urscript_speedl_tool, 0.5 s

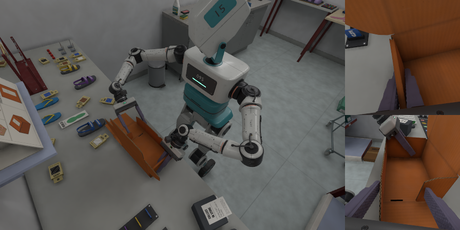R -157 822 598, 52 53 -67, -80 3 -60, 98. L -24 875 373, -51 74 -44, -66 0 75, 12. Base. Camera 1730, 5 76 65, 100 -6 0

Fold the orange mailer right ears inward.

speedl(in_tool([-0.069, 0.024, -0.208, -0.32, -0.01, 0.90]), a=5) # right
rq_move(175) # right
speedl(in_tool([0.001, 0.001, -0.001, 0.00, 0.00, 0.00]), a=5) # left
rq_move(255) # left
set_base([0.000, 0.000, 0.000])
